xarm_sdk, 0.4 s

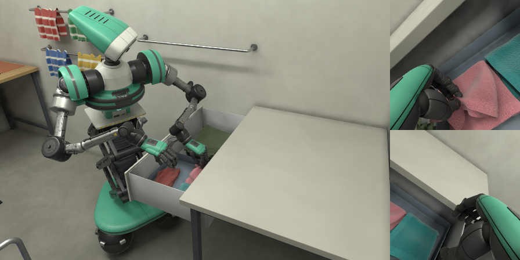R 538 7 237, 15 26 -95, 80 54 27, 60, tips 15 10 125, 21 84 126, 4 84 125, -12 85 121, -28 86 109. L 463 226 74, 13 7 -99, -87 -47 -14, 0, tips 12 -45 122, 21 -57 126, 3 -57 126, -13 -49 122, -28 -51 109. Base. Camera 1454 -457 976, -72 48 -50, 57 82 -4
right.set_servo_cartesian([538.1, 7.4, 237.1, 164.1, -7.6, 126.1])
right.set_gripper_position(528)
right.move_thumb(15.0, 9.5, 124.8)
right.move_index(21.0, 84.3, 125.6)
right.move_middle(4.1, 83.9, 125.2)
right.move_ring(-12.2, 85.1, 121.3)
right.move_little(-27.5, 86.4, 109.5)
left.set_servo_cartesian([463.0, 225.6, 74.4, -171.7, 0.2, -61.5])
left.set_gripper_position(0)
left.move_thumb(12.2, -44.8, 122.5)
left.move_index(20.6, -57.0, 126.4)
left.move_middle(2.9, -56.7, 125.8)
left.move_ring(-12.5, -49.2, 122.1)
left.move_little(-27.8, -51.0, 109.5)
base.move(0.0, 0.0, 0.0)

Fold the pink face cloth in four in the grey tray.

right.set_servo_cartesian([538.1, 7.5, 237.1, 164.1, -7.6, 126.1])
right.set_gripper_position(532)
right.move_thumb(15.2, 8.6, 124.7)
right.move_index(21.0, 84.3, 125.3)
right.move_middle(4.1, 84.0, 125.2)
right.move_ring(-12.3, 84.9, 121.3)
right.move_little(-27.6, 86.5, 109.5)
left.set_servo_cartesian([457.6, 223.3, 66.4, -173.3, 0.3, -62.0])
left.move_thumb(17.7, -65.0, 113.3)
left.move_index(20.0, -39.1, 119.2)
left.move_middle(4.6, -46.8, 120.9)
left.move_ring(-12.5, -49.0, 122.1)
left.move_little(-27.9, -50.9, 109.5)
base.move(0.0, -0.2, 0.0)
